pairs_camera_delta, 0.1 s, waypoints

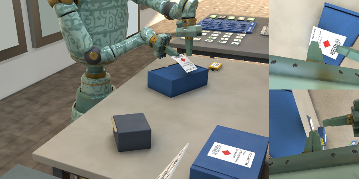R 194 -162 1463, 64 52 -56, 16 -81 -56, 0. L 246 -165 1402, 6 98 21, -65 -12 75, 0. Base. Camera 589, 0 -92 -40

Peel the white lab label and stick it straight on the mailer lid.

R: position x=+0 y=+1 z=+0 rotation rx=+0.3 ry=-0.4 rz=+0.2 | L: position x=+0 y=+0 z=+0 | base forward=-5 left=+24 turn_left=-2.6
